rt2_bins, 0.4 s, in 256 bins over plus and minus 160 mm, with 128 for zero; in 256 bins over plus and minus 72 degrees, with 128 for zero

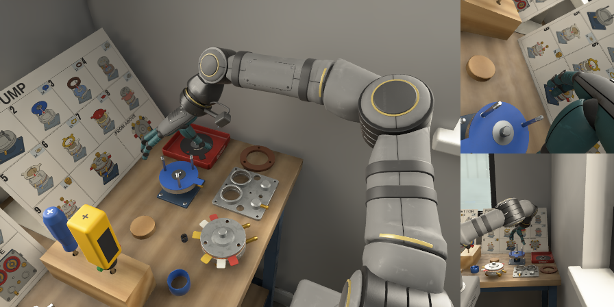R 495 -238 114, -1 0 -100, 82 57 -1, 81, tips 13 -28 92, 18 107 92, 3 105 96. Base. Camera 143 204 638, 33 -64 -69, -90 -43 -3

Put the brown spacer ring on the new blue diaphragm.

0 94 81 125 127 126 81 0 128 132 130 128 121 131 128 124 129 128 128 128
